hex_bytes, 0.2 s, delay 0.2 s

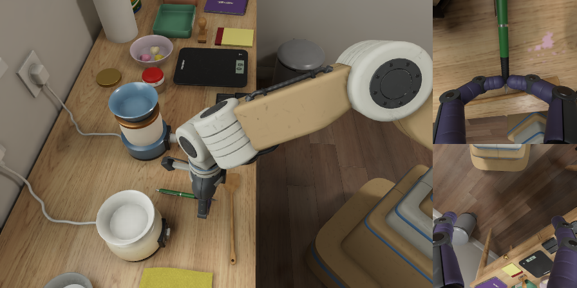R 470 331 515, 0 100 0, -76 0 -65, 126, tips 0 -74 146, 0 74 147. L -25 612 278, 0 100 -2, 21 2 98, 2, tips 0 11 129, 0 -8 130. Camera 639, -1 82 57, 100 1 0

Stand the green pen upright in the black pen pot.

8008008008008008000008008008008008008007F67D472E917792947FFA800800800800800800
